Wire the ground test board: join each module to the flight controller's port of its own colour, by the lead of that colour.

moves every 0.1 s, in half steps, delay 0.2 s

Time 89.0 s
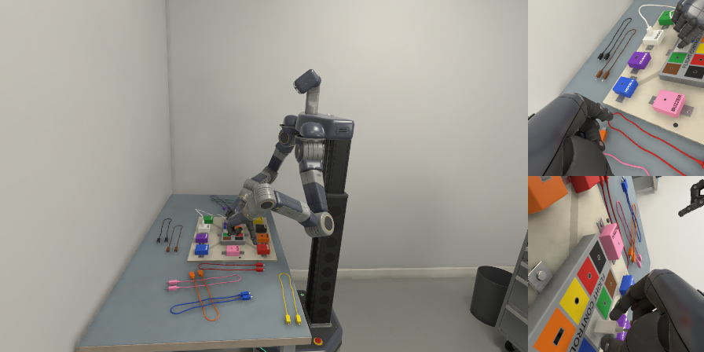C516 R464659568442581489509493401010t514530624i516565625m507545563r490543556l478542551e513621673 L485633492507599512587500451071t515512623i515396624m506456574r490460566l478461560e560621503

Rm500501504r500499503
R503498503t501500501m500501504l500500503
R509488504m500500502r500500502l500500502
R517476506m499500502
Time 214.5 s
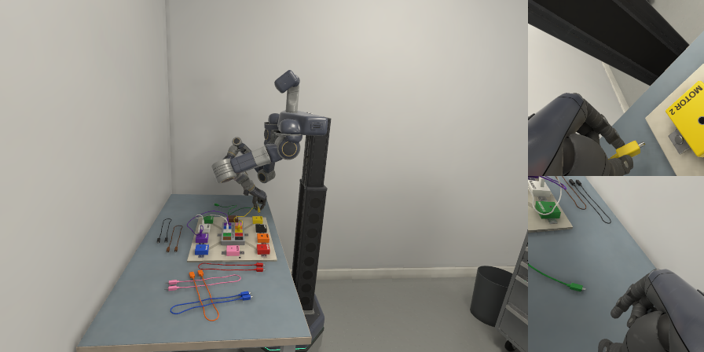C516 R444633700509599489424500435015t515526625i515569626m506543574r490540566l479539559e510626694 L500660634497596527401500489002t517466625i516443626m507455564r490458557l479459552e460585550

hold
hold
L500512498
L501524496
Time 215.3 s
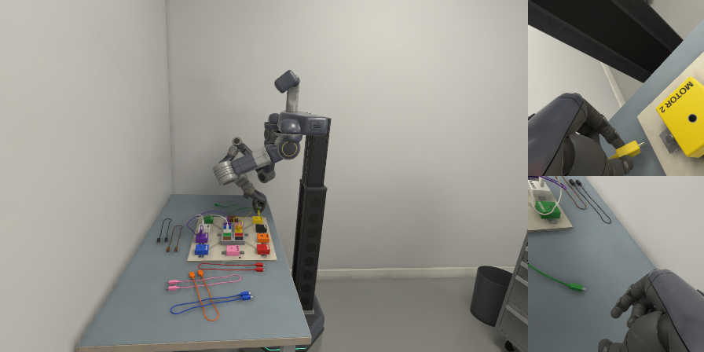C516 R444633700509599489424500435015t515526625i515569626m506543574r490540566l479539559e510626694 L500665633497596527401500489002t517466625i516443626m507456565r490458557l479459552e461587550

L505492479510500502500e506494464
L505492477512500501500e509496459
L503494476514500501500
L505498479512500503500t499492498r500500501l500500501
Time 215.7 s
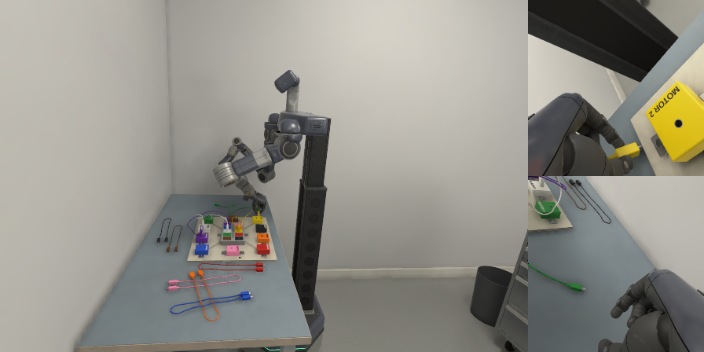C516 R444633700509599489424500435015t515526625i515569626m506543574r490540566l479539559e510626694 L500665630496595532401500489002t517466625i516443626m507456565r490458557l479459552e463588545

L505498487506500501500
hold
hold
hold
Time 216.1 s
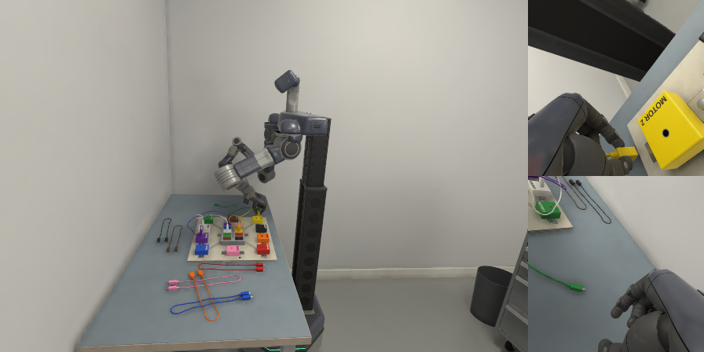C516 R444633700509599489424500435015t515526625i515569626m506543574r490540566l478539559e510626694 L501664627496592539401500489002t516467625i516443626m507456565r490458558l478459553e466588537

hold
hold
L502484500t501490497
L500468498502502500500i501510497r499500499l500500499
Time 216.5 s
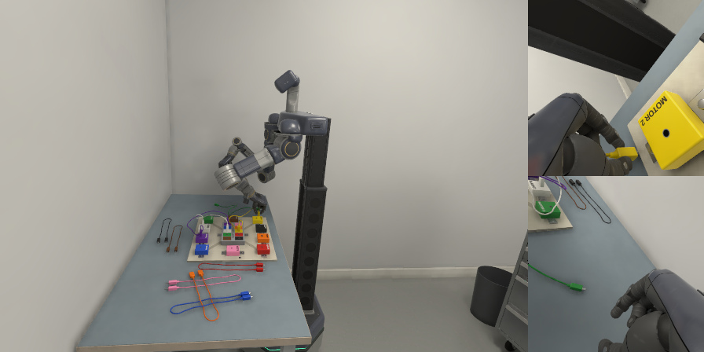C516 R444633700509599489424500435015t515526625i515569626m506543574r490540566l479539559e510626694 L501664627496592539401500489002t516467625i516443626m507456565r490458558l478459553e466588537

L498452479505510503500i502510497m500499499
L495442458508516508500e505460452
L494452435514522509500t501489497i502511496m500499498r500499499l500499499e520458431
L493470423518526510500t502487496i502513495e537470418
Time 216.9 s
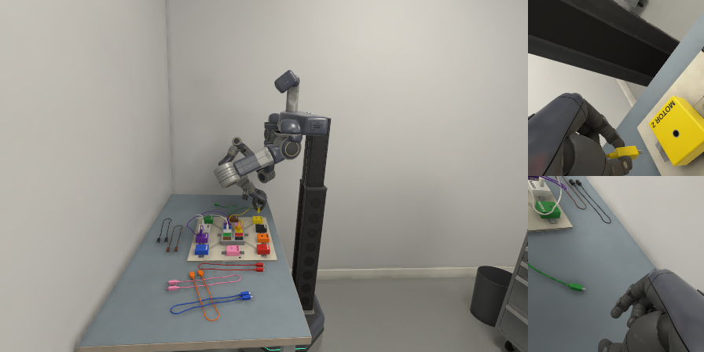C516 R444633700509599489424500435015t515526625i515569626m506543574r490540566l479539559e510626694 L500656624496591541400499494002t516466625i516443626m507455564r490458557l478459552e465585535

L494490433516524510500t502485495i502515494r500499499e539486433
L496506454511516507500t502483495i503516494e529494459
L498508479505508503500t501485495i502514495
Lt500490497i501509497r500500499
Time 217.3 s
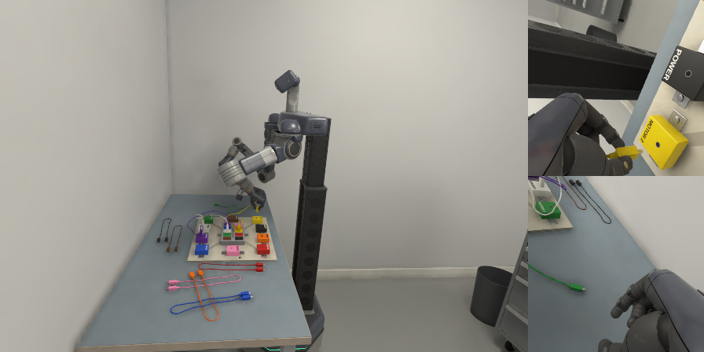C516 R444633700509599489424500435015t515526625i515569626m506543574r490540566l478539559e510626694 L498651610498585553401491510002t517466625i516444626m507455563r490457556l478458551e472578519

L502500500
L502500498498500500500
hold
hold
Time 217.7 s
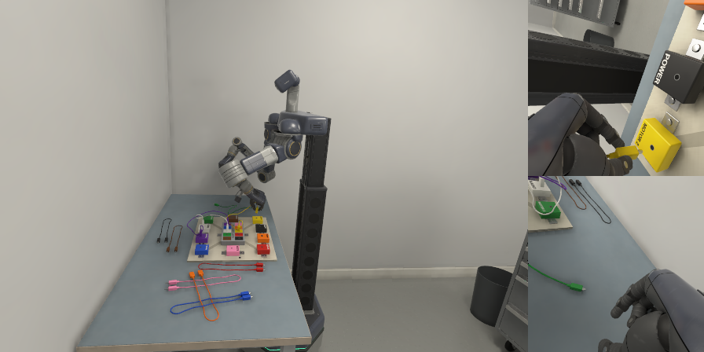C516 R444633700509599489424500435015t515526625i515569626m506543574r490540566l479539559e510626693 L498651609498584554401490512003t517466625i516443626m507455563r490457556l478458551e474578516

hold
hold
hold
hold
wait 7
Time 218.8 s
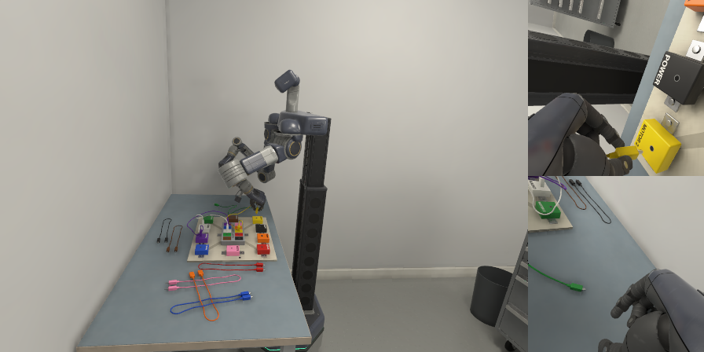C516 R444633700509599489424500435015t515526625i515569626m506543574r490540566l479539559e510626693 L498651608498585553401490512003t517466625i516443626m507455563r490457556l478458551e474578517

hold
hold
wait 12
L498510498506502491500
L495520497510506484500
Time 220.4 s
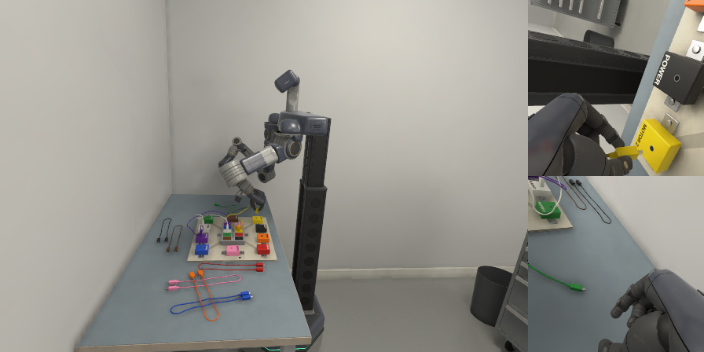C516 R444633700509599489424500435015t515526625i515569626m506543574r490540566l479539559e510626693 L498651608498585553401490512003t517466625i516443626m507455563r490457556l478458551e474578517

L495520497510506484500
L497516497507504485500
L500512500504502491500
L502508502
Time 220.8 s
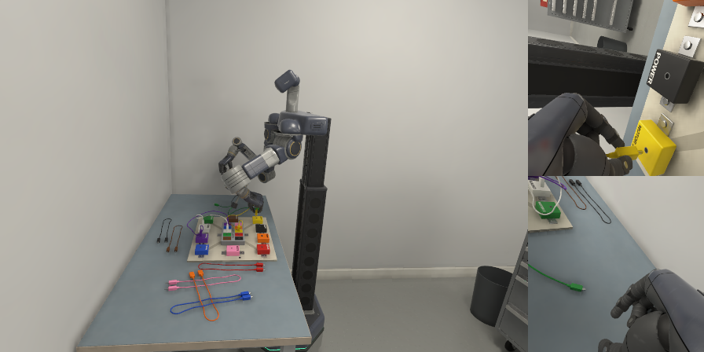C516 R444633700509599489424500435015t515526625i515569626m506543574r490540566l479539559e510626693 L497655608509581558401500515003t517466625i516443626m507455563r490457556l478458551e476583516

L503506503
L503506503
L502508500
L500510500
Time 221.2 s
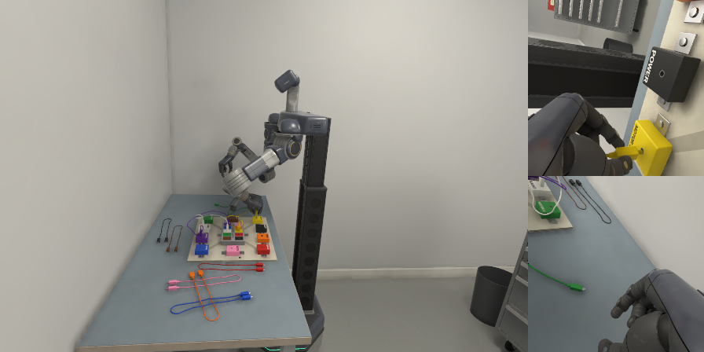C516 R444633700509599489424500435015t515526625i515569626m506543574r490540566l479539559e510626693 L497657609512580559401503516003t517466625i516443626m507455563r490457556l478458551e477586517

L500508500i502512496
L500504498t501488496i502514495
L500502498t502486496i503515494
Lt502484495i503517493
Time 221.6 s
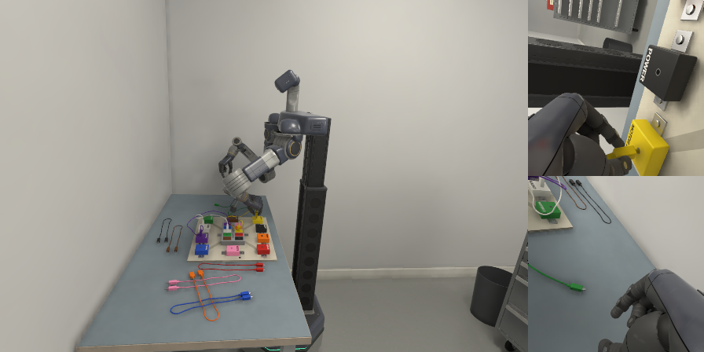C516 R444633700509599489424500435015t515526625i515569626m506543574r490540566l479539559e510626693 L497658609512580559401503516002t516466625i516443626m507455563r490457556l478458551e477587517

Lt502482494i503519492
Lt502480493i503520492
Lt502483495i503516494
Lt502489497i502510496
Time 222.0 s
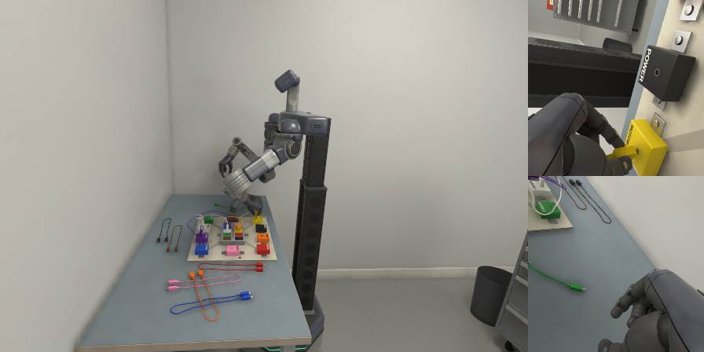C516 R444633700509599489424500435015t515526625i515569626m506543574r490540566l479539559e510626693 L497659609512580559401503516002t516466625i516444625m507455563r490457556l478458551e478587517

Lt501490497i500511496
Lt501491497i501510496
hold
hold
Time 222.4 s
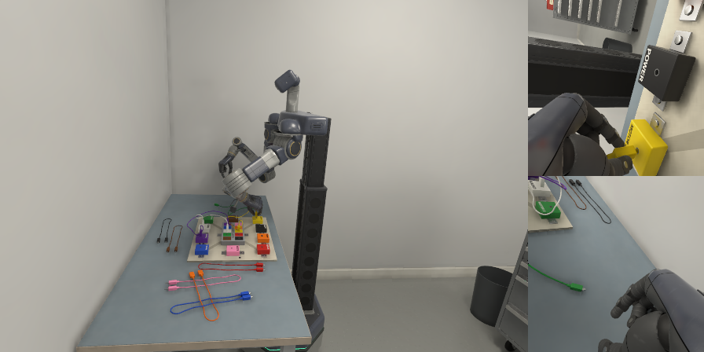C516 R444633700509599489424500435015t515526625i515569626m506543574r490540566l479539559e510626693 L497659609512580559401503516003t517466625i516443626m507455563r490457556l478458551e478587517

Lt501490497
hold
hold
hold
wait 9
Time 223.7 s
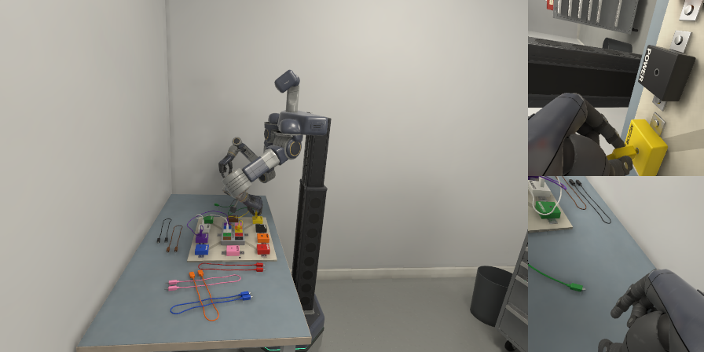C516 R444633700509599489424500435015t515526625i515569626m506543574r490540566l479539559e510626693 L497659609512580559401503516003t517467625i516443625m507455563r490457556l478458551e478587517

hold
hold
L504500499501500506500
L506502499502500509500e497490497
L504506499501500506500
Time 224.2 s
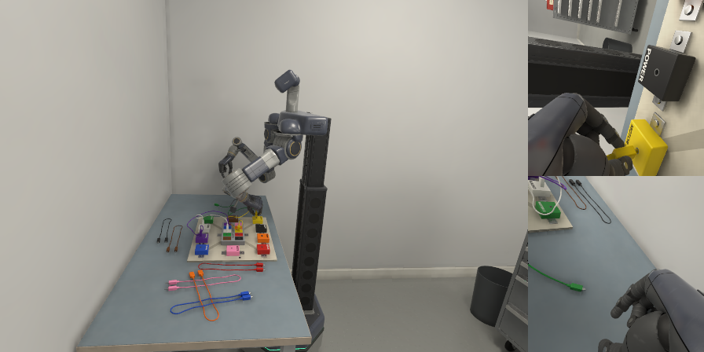C516 R444633700509599489424500435015t515526625i515569626m506543574r490540566l479539559e510626693 L497659609512580559401503516003t517467625i516443625m507455563r490457556l478458551e478587517

L502510500t502488497i502511497
L500510502t503486496i502513496
Lt503484495i502515494
Lt503483495i503518493
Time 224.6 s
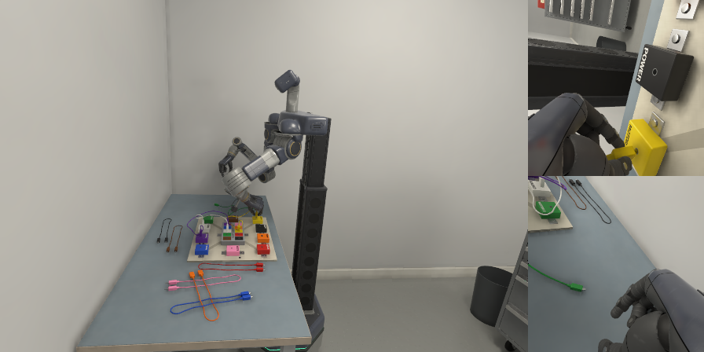C516 R444633700509599489424500435015t515526625i515569626m506543574r490540566l479539559e510626693 L498659609508580560401498516003t515467625i516443625m507455563r490457556l478458551e477586517

Lt503481493i503519492
Lt503484495i503515494
L500502498t501495499i501505499
Lt500501500i500499500
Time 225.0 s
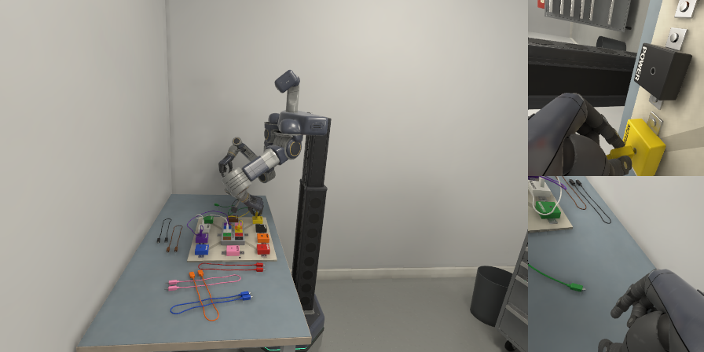C516 R444633700509599489424500435015t515526625i515569626m506543574r490540566l479539559e510626693 L498660609508580560401498516002t516466625i516444626m507455563r490457556l478458551e477586517

L502500498t500502500i500498500
Lt500503500i499497500
L502496502490500500500t500504500i499496500
L501492504478500497500
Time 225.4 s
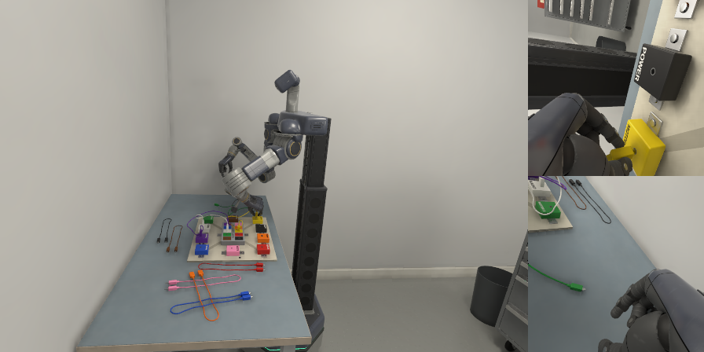C516 R444633700509599489424500435015t515526625i515569626m506543574r490540566l479539559e510626693 L498660609508580560401498516005t516468625i516441626m507455563r490457556l478458551e477586517

L501490506472500498500t500501500m500500502r500501502l500501501
L501490506472500498500t500499500m500502506r500502506l501502505
L501494504484500498500m500501504r500501504l500501503
Lm499501507r500503504l501502505
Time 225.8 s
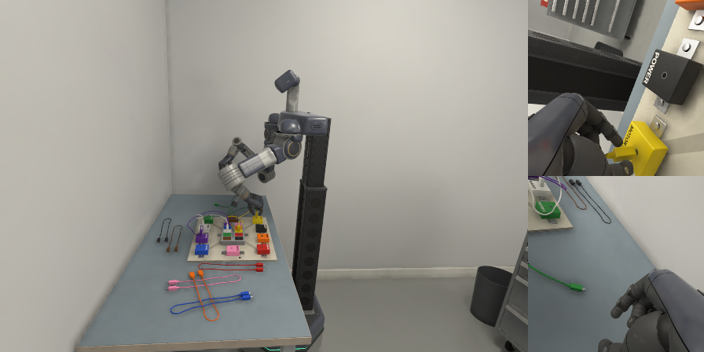C516 R444633700509599489424500435015t515526625i515569626m506543574r490540566l479539559e510626694 L497658609509589545401502516010t515471625i515438626m507455564r490458557l478459552e471583523

L502500498500500500500r500502504l501501504
Lm499499504
L502498498t499499499m500500502
Lm500500502r500500502l500500502
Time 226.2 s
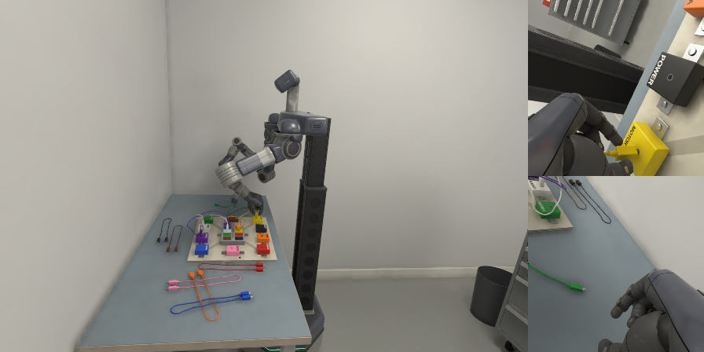C516 R444633700509599489424500435015t515526625i515569626m506543574r490540566l478539559e510626693 L497658610510591541401504516008t516470625i515437626m506457571r490461563l479461558e468582527

L502500500
Lm500500502r500499501l500500501
Lm500500501r500499501
hold
hold
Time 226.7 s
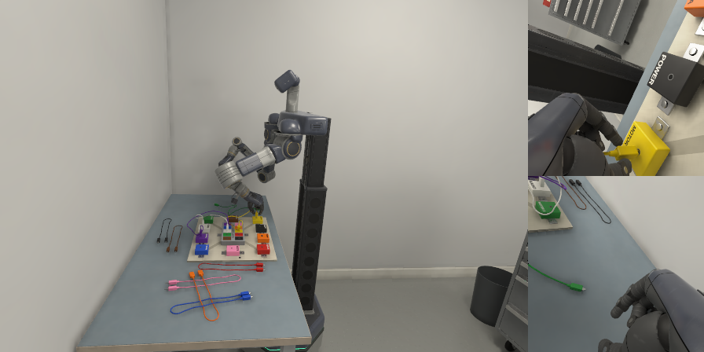C516 R444633700509599489424500435015t515526625i515569626m506543574r490540566l479539559e510626693 L497658610510590541401504516007t515469624i515437626m506456574r490460566l478461560e468582527

Lt500496500i501507499
hold
Li501506500
Lt501495499i501506498
L502500500t502481493i503520492m500500498r500500498l500500498
Lt504469487i506531484m500500497r500500497l501500497
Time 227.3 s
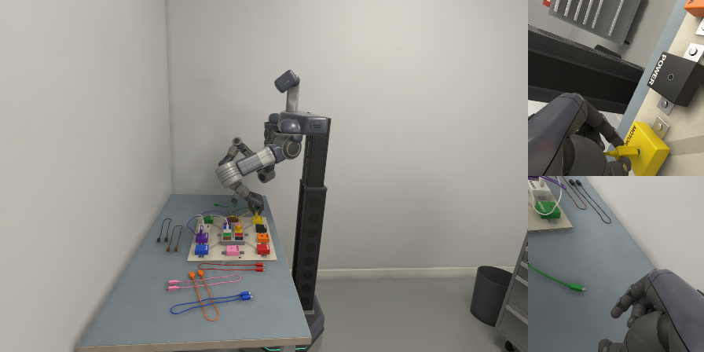C516 R444633700509599489424500435015t515526625i515569626m506543574r490540566l478539559e510626693 L498658610510590541401504516003t515467624i516442626m506456574r490460566l478461560e468582527

Lt504466484i507533482m500500497
Lm500500497r500500497l501499497
Lm500500497r500500497
Lm500500497l500500498
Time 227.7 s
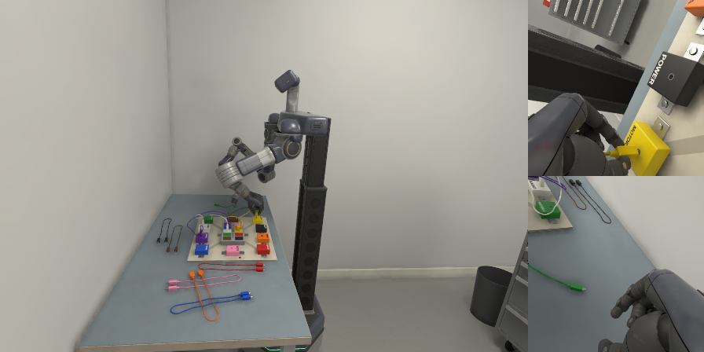C516 R444633700509599489424500435015t515526625i515569626m506543574r490540566l479539559e510626693 L498658610510590541401504516000t515465624i516444625m506456571r490460563l479461557e468582527

Lm500500497r500500497l500500498
L500502498
L499506496498500498500m500500497r500499497l500499498
L499512496499500494500e499506506
L497518497500500492500
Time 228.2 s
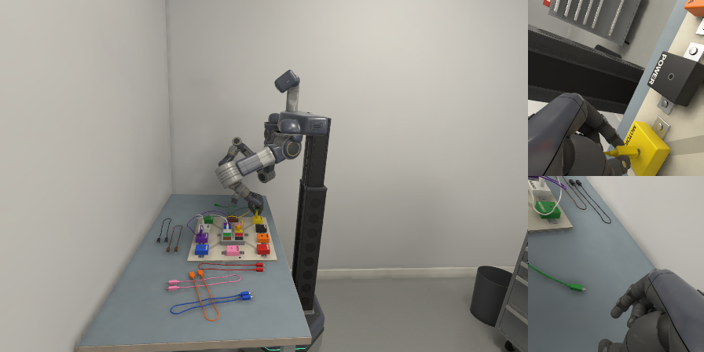C516 R444633700509599489424500435015t515526625i515569626m506543574r490540566l478539559e510626693 L498658610510590541401504516000t515465624i516443625m506456567r490460559l479460554e468583527

L495522497498500491500t507468484m500500497r500499498l500499498
L494524499497500493500
L494520501499500496500
L496520501t507469485i507534481m500499499r499498499
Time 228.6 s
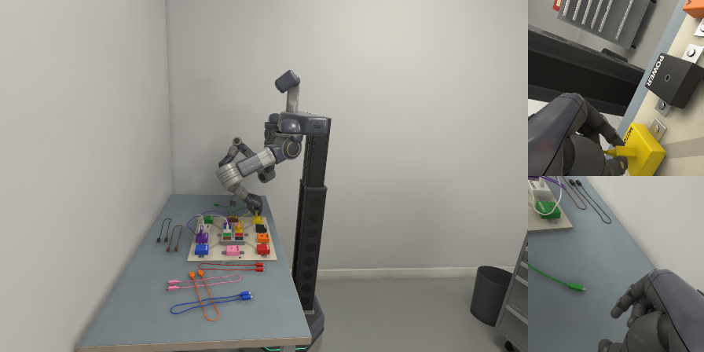C516 R444633700509599489424500435015t515526625i515569626m506543574r490540566l479539559e510626694 L497660610516590541402511516000t512464623i516443625m506456565r490459557l478459552e468584528

hold
hold
L502506500499500512500t508472487i507533482
L507496497502500521500t508475489i506531484
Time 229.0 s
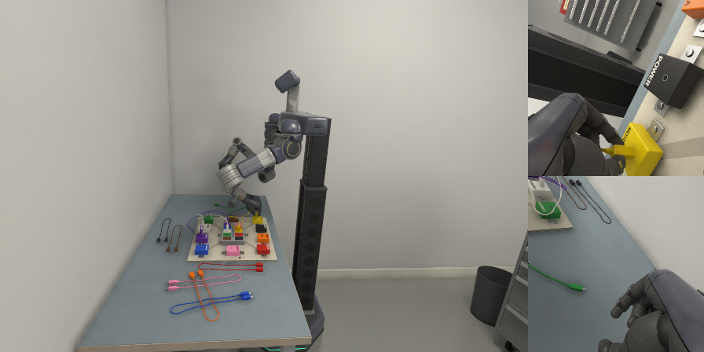C516 R444633700509599489424500435015t515526625i515569626m506543574r490540566l478539559e510626694 L497660609519589541402513516000t510462622i516442626m506455563r490457556l478458551e469585528

L505496497501500515500t507476490i505529486
L502496498t506477490i505527487
Lt505477491i504526488
Lt505478491i504525488
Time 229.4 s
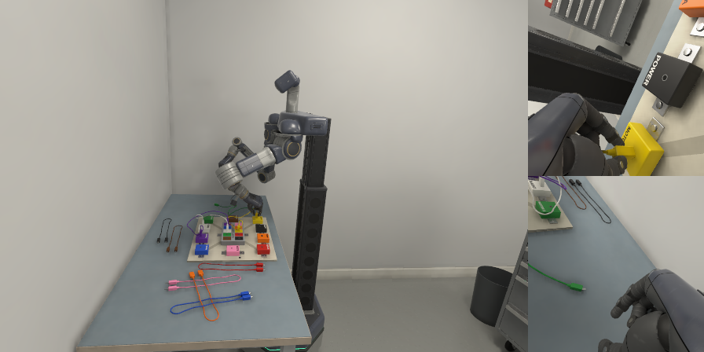C516 R444633700509599489424500435015t515526625i515569626m506543574r490540566l479539559e510626694 L497660609511590541401505516000t512463623i516442626m506455563r490457556l478458551e468583526

Lt504478492
Lt504478491i503524489
Lt503483494i503518493
Lt501494498i500506498
